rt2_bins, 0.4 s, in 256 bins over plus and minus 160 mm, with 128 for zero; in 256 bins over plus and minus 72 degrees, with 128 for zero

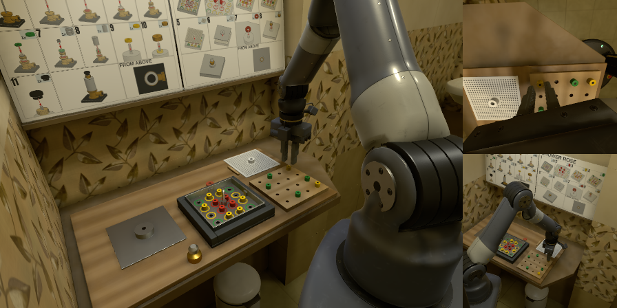R 352 -347 65, -1 0 -100, -98 20 1, 21. Base. Camera 109 390 492, 46 -75 -47, -87 -50 -5

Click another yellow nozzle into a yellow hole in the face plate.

0 129 129 111 128 128 128 206 128 128 128
